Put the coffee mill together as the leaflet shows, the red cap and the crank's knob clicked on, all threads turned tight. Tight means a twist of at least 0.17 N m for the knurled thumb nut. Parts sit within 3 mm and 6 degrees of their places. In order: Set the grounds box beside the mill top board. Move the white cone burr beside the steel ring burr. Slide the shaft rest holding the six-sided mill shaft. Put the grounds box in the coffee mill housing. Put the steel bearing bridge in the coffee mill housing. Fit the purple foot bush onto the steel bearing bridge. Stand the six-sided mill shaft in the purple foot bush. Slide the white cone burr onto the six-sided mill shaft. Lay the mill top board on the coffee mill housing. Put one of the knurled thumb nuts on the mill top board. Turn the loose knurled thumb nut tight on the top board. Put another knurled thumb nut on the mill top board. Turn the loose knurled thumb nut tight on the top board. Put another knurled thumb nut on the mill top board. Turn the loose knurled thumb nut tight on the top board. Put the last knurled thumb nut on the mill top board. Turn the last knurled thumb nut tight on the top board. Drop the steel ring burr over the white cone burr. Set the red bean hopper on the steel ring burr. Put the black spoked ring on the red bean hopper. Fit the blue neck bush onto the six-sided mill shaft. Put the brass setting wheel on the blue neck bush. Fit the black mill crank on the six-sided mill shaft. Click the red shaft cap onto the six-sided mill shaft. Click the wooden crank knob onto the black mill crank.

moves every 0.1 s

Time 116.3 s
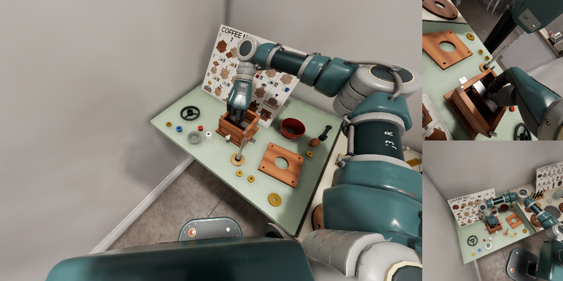C557 R527608345501600499473499404000t515543624i523552625m506551626r490541561l479540555e582551311

R501501500
R500501500t501512496i499495498m500494497
R500502500t504528486i497487494m499486492
R499502499t507542473i495479489m498479486r500501498l500501499
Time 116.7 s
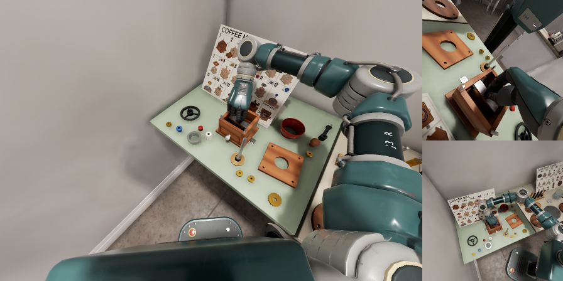C557 R528608346501600499473499404000t515545624i523552625m506550625r490541561l479540555e582551311

Rt507542471i495479488m498478485r500501497l500501498
Rt507539473
Rm499481487r500501497l500501498
Rt507537474i495480489l500501498
hold
